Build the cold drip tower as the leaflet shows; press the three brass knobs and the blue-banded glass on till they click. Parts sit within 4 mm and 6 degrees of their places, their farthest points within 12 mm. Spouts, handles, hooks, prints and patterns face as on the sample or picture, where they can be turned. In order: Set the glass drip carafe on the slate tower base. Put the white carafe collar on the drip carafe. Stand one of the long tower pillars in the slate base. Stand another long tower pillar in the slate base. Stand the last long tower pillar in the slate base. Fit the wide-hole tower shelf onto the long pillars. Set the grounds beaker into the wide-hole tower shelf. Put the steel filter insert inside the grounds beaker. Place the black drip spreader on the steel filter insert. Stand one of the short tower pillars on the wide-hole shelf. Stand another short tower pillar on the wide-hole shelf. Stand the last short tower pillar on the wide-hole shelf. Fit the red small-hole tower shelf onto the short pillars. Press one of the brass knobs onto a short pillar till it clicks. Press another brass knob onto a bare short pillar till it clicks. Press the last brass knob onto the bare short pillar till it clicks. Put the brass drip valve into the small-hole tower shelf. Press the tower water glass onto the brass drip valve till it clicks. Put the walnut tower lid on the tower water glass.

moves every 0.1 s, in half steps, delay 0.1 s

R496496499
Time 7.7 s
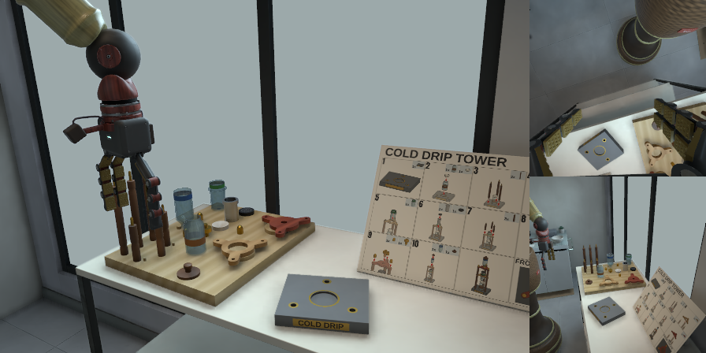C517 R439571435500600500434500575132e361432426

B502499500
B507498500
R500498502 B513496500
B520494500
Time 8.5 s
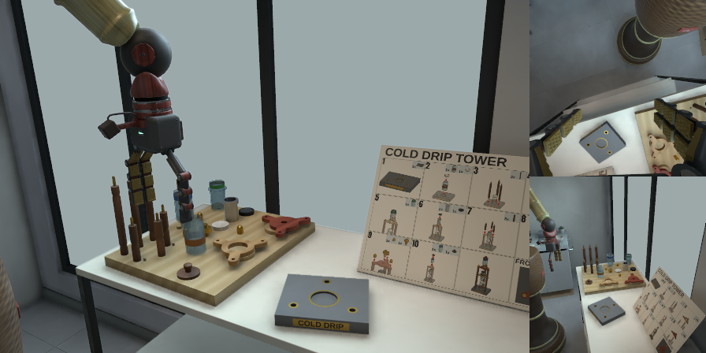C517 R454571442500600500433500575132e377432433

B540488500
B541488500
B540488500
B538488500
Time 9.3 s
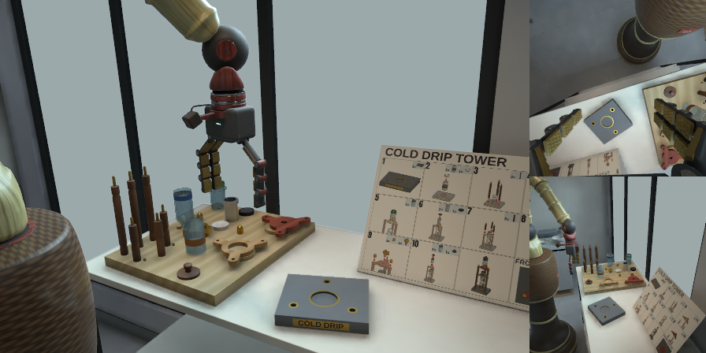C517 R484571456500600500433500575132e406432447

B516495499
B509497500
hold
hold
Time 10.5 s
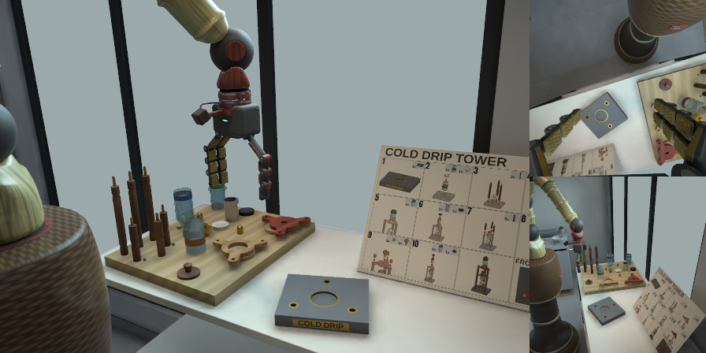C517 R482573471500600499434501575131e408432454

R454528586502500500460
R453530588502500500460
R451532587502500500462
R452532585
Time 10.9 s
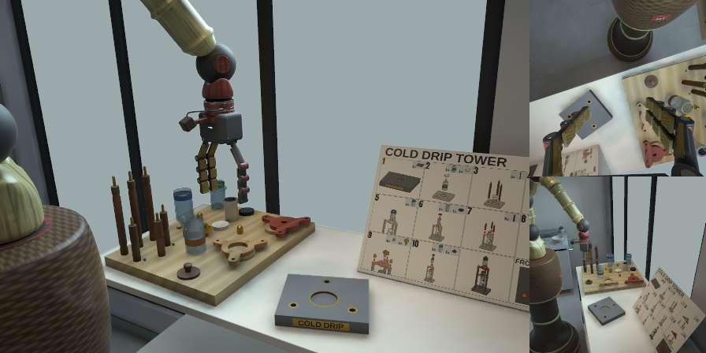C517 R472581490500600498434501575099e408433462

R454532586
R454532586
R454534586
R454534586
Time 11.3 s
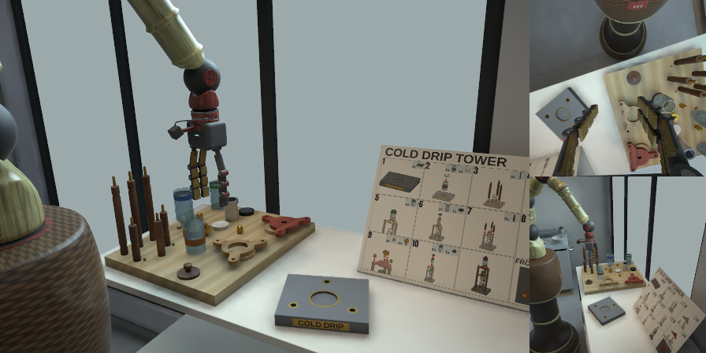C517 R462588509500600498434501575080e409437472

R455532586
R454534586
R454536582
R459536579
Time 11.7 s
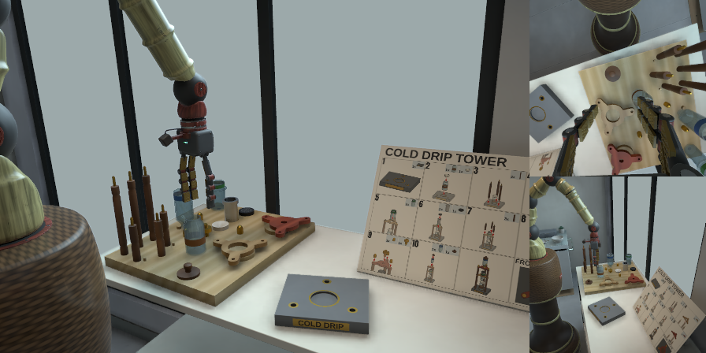C517 R453596528500600498434501575080e409442485

R466536566
R472534551
R482528535
R489520520
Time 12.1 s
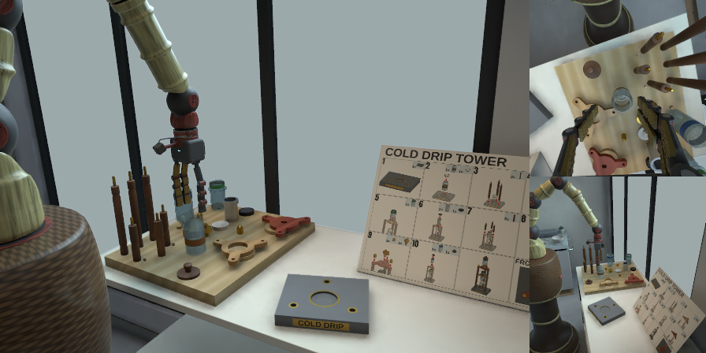C517 R446605542500600499434501575080e410448495

R496512507
R498504500
hold
hold
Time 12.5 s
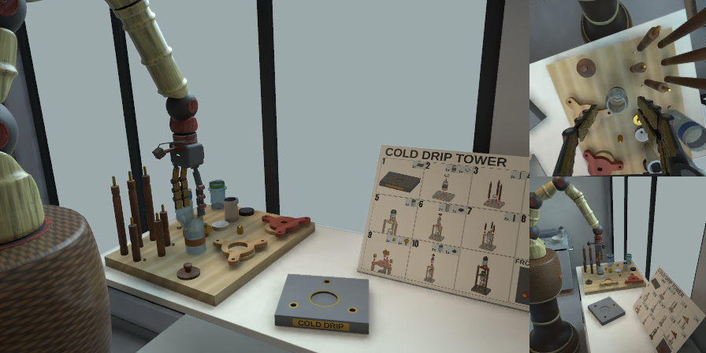C517 R446606542500600499434500575080e410449496

R500498498
hold
hold
hold
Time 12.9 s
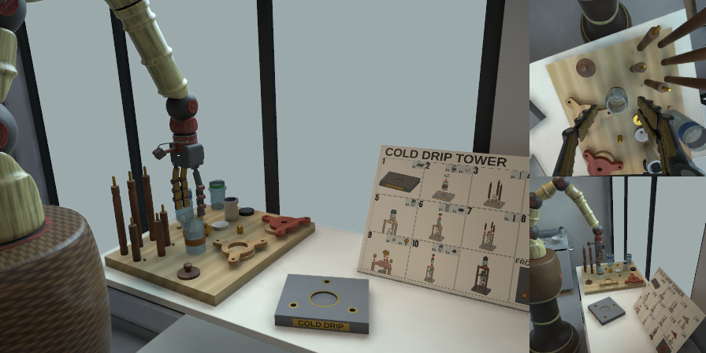C517 R446607542500600500434500575080e411450497

hold
hold
R499494494
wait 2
R500496498
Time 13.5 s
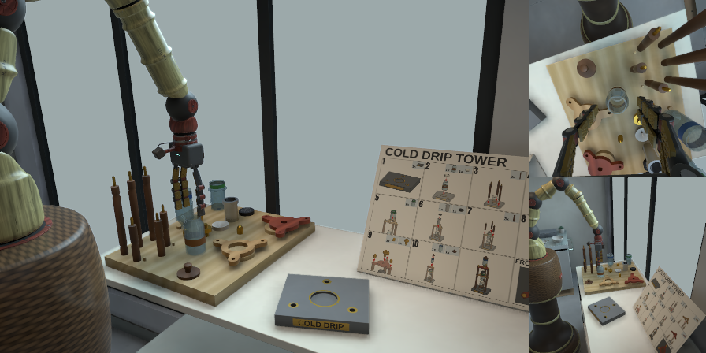C517 R446606542500600500434500575080e410449496

hold
hold
R501502496
R501508496502500499500
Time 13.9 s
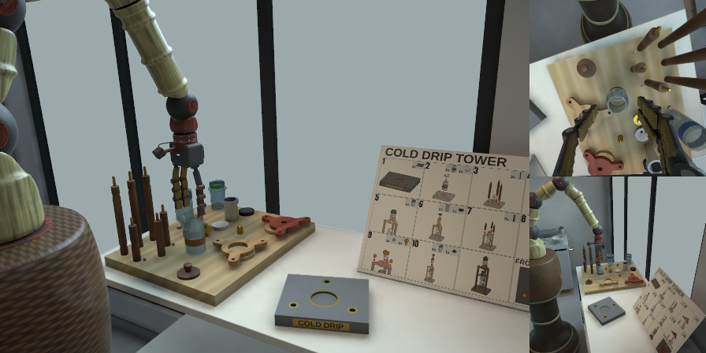C517 R446606542500600500434500575080e411450496

R501522496
R501532496
R502544499
R500548498
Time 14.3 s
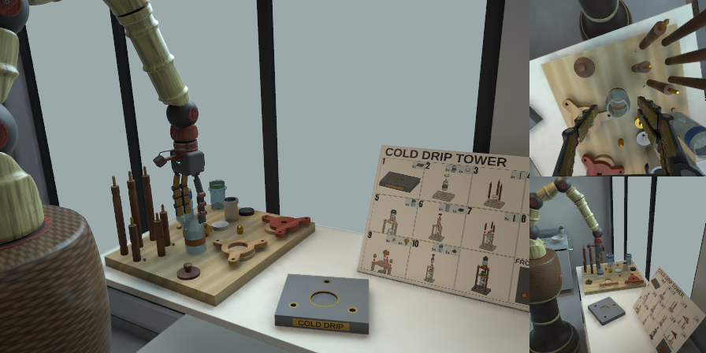C517 R446614542500600500434500575080e413454500

R499544498
R499532498502500500469
R501520496
R501512496
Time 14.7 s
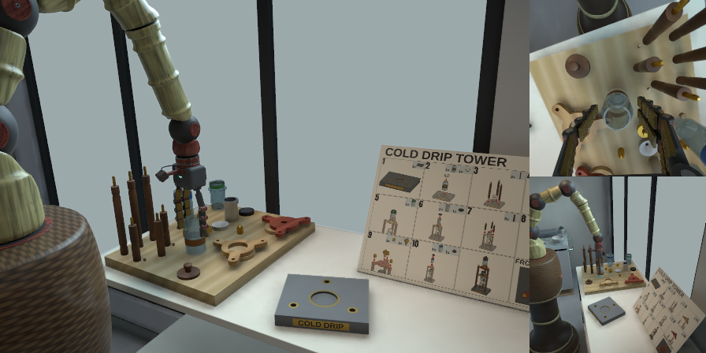C517 R446622542500600501434499575080e417460503

R499506498
R499500498
hold
R501496496500500500478
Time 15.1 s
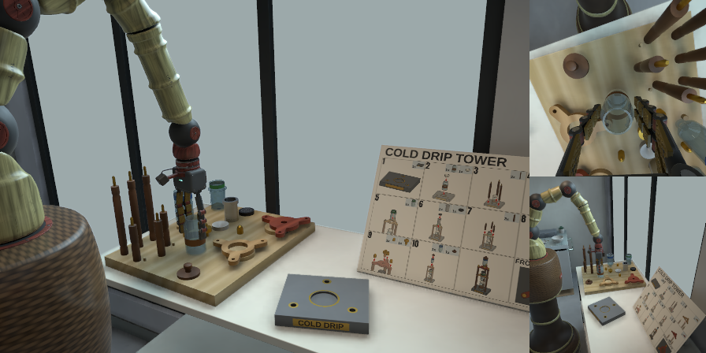C517 R446623542500600501434499575059e417460504

hold
hold
hold
hold
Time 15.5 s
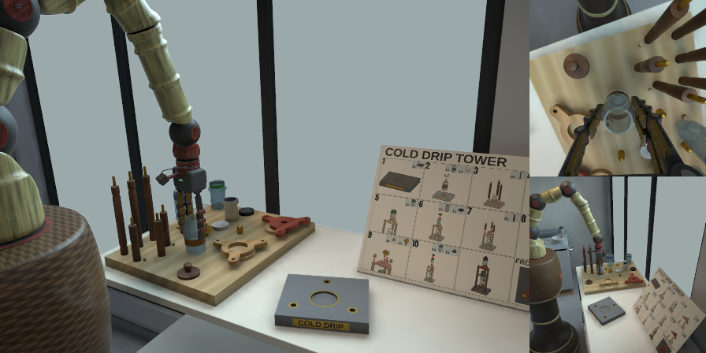C517 R446623542500600501434499575056e417460504

hold
R500494498
R500490498
R501480496
R501468494
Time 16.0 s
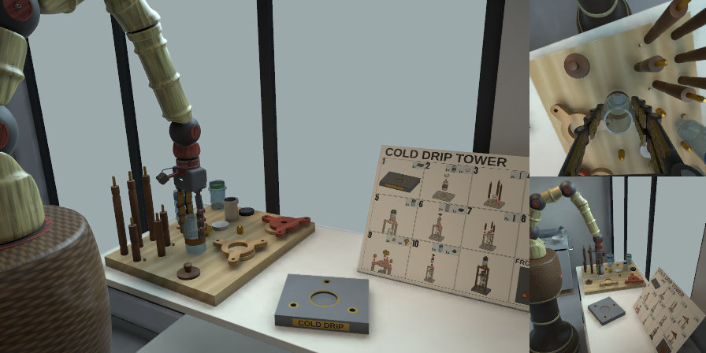C517 R447622542500600501434499575056e416459503

R509460486
R522458476
R538462461
R552466451
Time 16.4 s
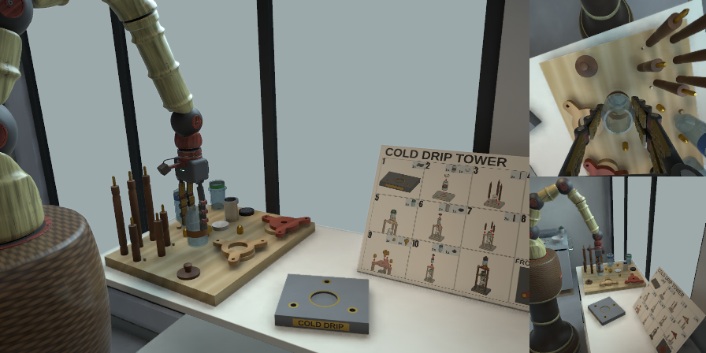C517 R451614537500600501434499575056e416454497

R565476439
R575482431
R581486426
R581490424
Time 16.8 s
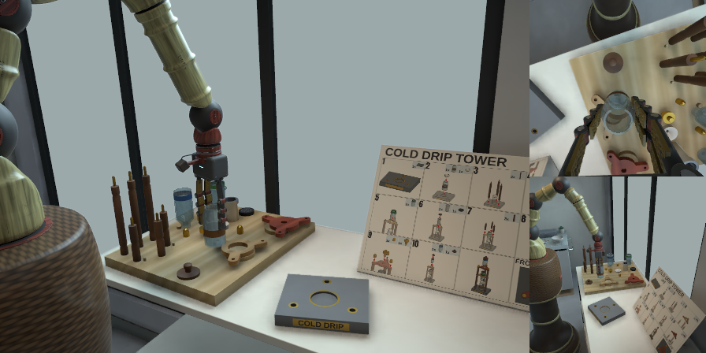C517 R467610523499600501434498575056e424452487

R583492425
R585494427
R585498427
R585500427
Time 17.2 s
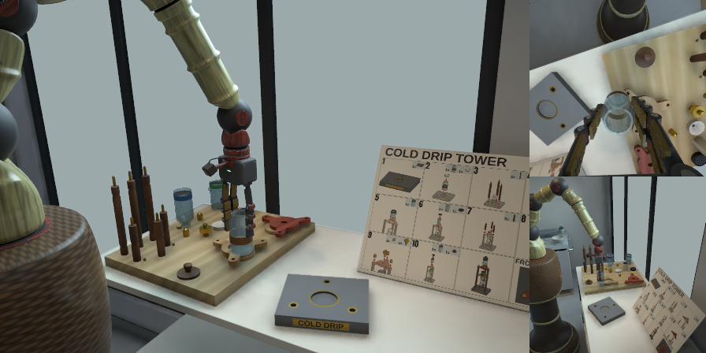C517 R485610507499600501434498575056e433454478

R586502430
R586504431
R586506431
R585508433
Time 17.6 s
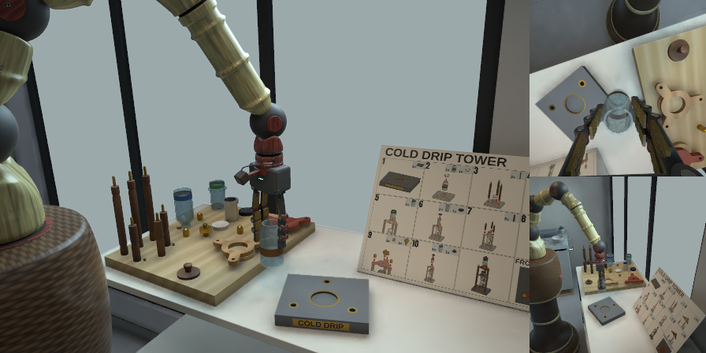C517 R504611492499600501434498575056e443459470

R582512437499500498500
R579514440
R569518448
R557522460
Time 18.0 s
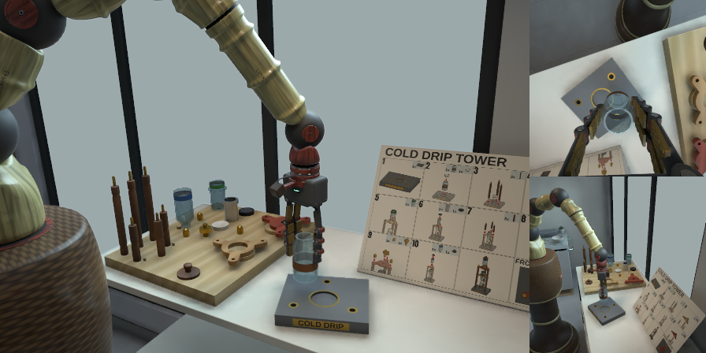C517 R522615478499600501434499575056e454467463

R537520474
R522514485
R508508494
R500504498
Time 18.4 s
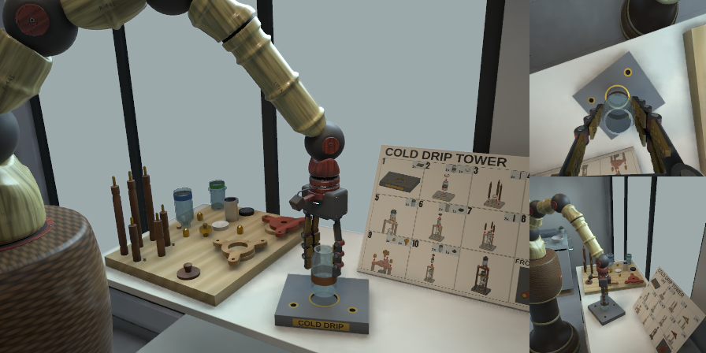C517 R528619474500600501434499575056e458472461

R498500500
hold
hold
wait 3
R495494503
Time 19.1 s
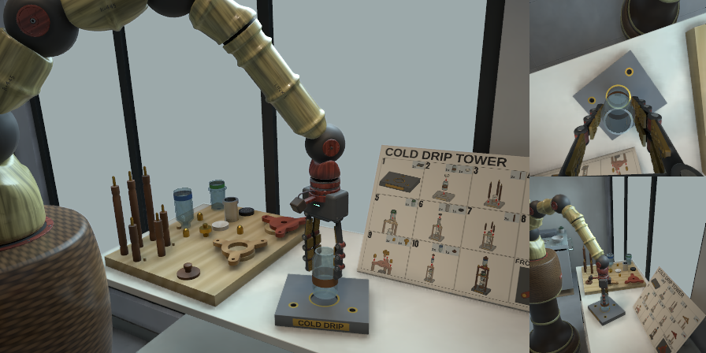C517 R528620474500600501434499575056e458473461

hold
R495496503
hold
hold
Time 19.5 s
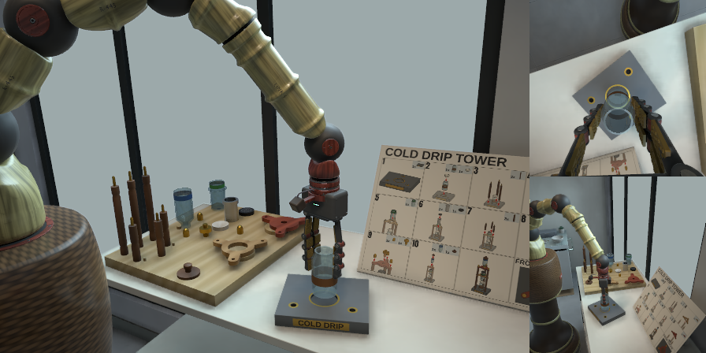C517 R528620474500600501434499575056e458473461

R496500499
R497504497
R497508497
R497510497
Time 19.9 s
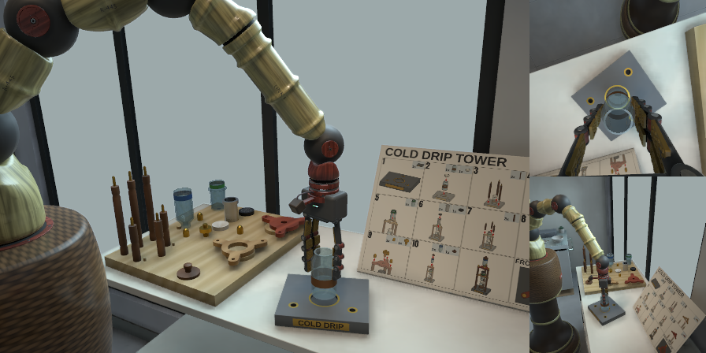C517 R528621474500600501434499575056e459474461

R496510499
R496508499
R498506501
R498504500
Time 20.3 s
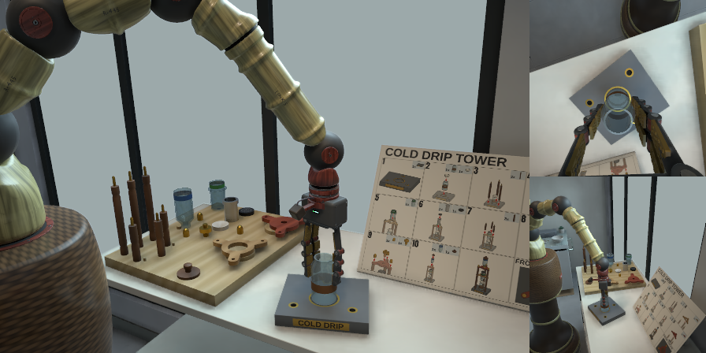C517 R528624474500600501434499575056e460475461

R498500500
R496498499
hold
hold
R496498499500500500516
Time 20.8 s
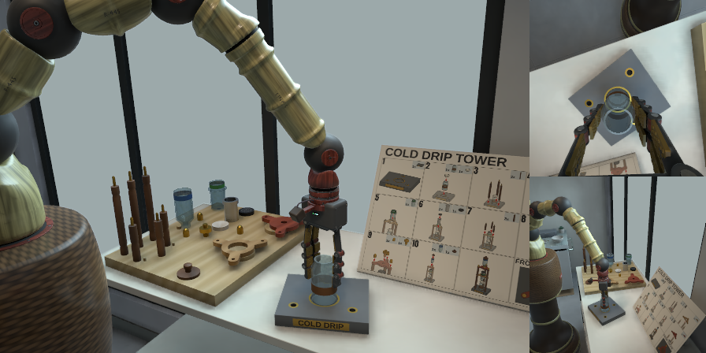C517 R528625474500600501434499575056e460476461

hold
hold
hold
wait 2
R498496501
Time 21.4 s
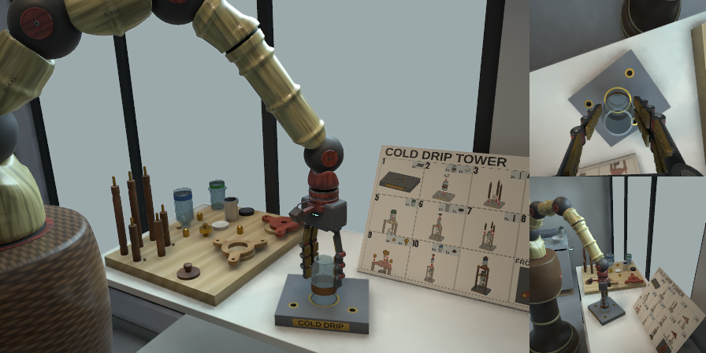C517 R528625474500600501434499575072e460476461

hold
R498494501
R498492500
R498482500
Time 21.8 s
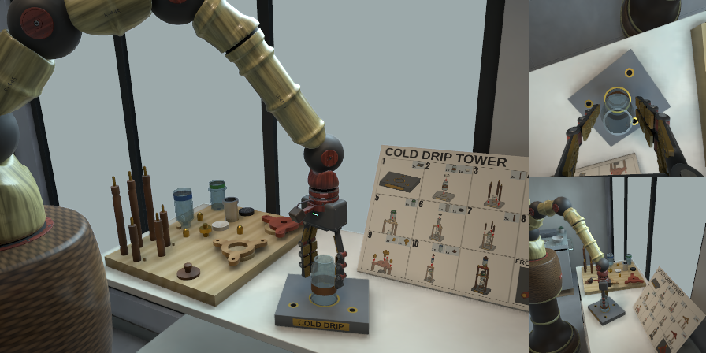C517 R528625474500600501434499575072e460476461

R498468500
R498454501
R495442503
R487440511500500500503
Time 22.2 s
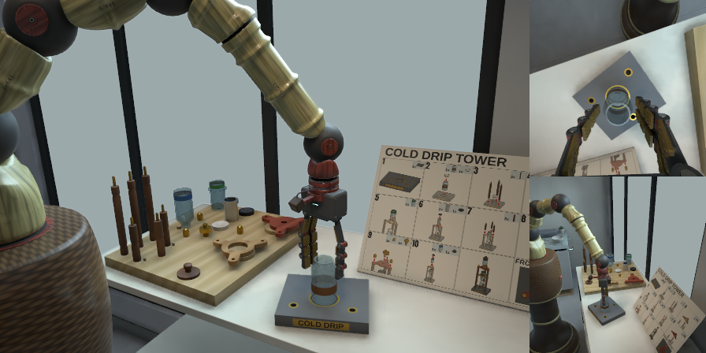C517 R528616474500600501434500575072e456470461

R479446522500500500503
R467458537500500500503
R456470556
R445482569
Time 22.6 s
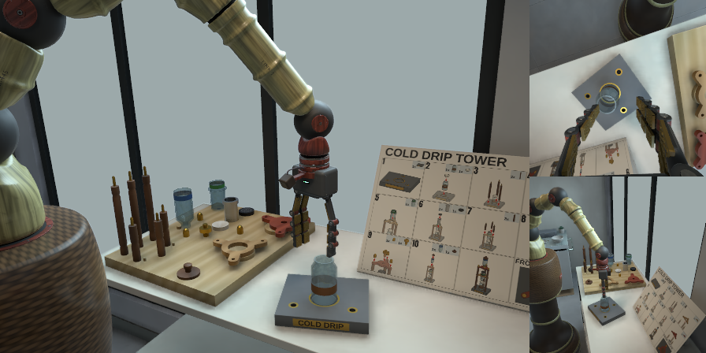C517 R521607482501600501434500575075e449462464

R436490580
R435494586
R435496588
R432498589
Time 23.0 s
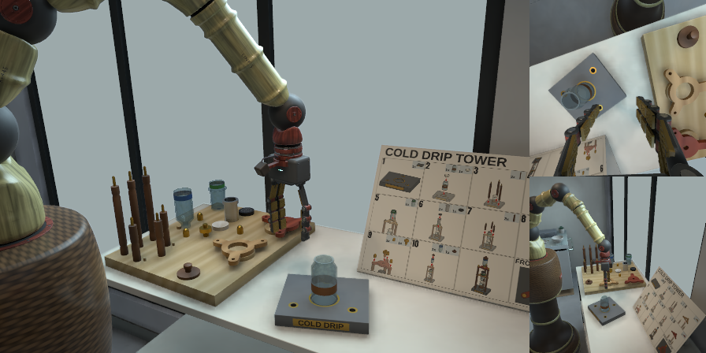C517 R508606501501600500434500575075e442459474

R434498590
R434502590
R436504590
R436504590
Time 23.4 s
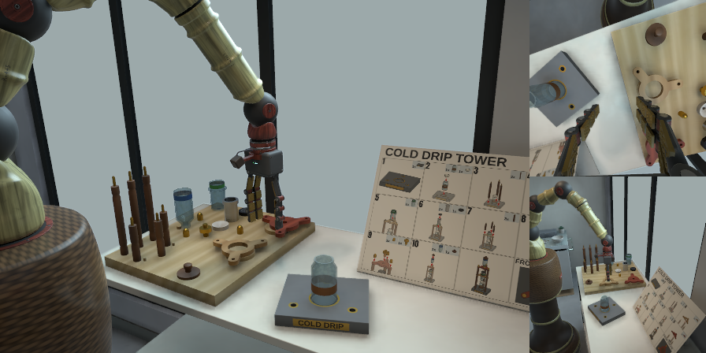C517 R494607521501600500434501575075e435458485

R438506590
R440508591
R440510591
R442512591
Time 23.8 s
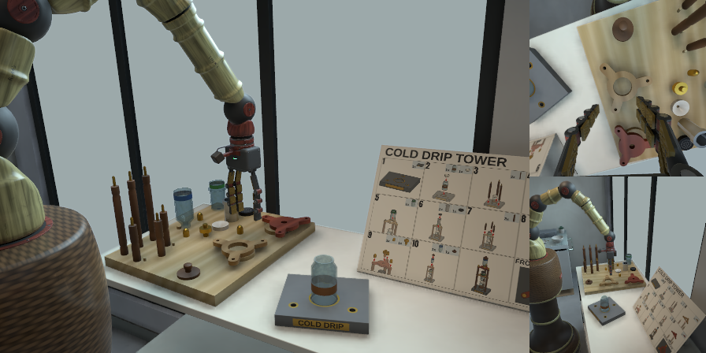C517 R481610541501600500434501575075e429460496

R444514590
R448516591
R448522591
R453526590
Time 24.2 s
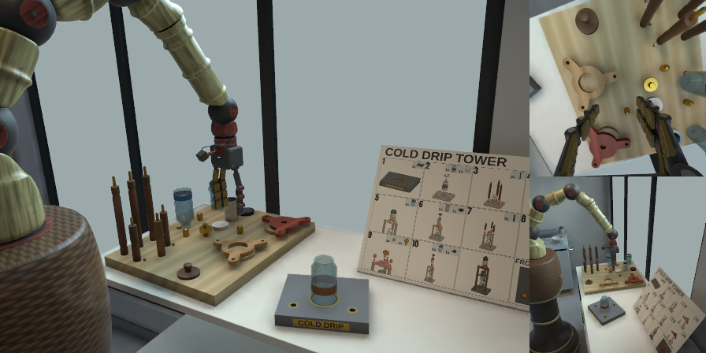C517 R469614562501600500434501575075e424466509

R460530585
R466534574
R474538560
R484534543
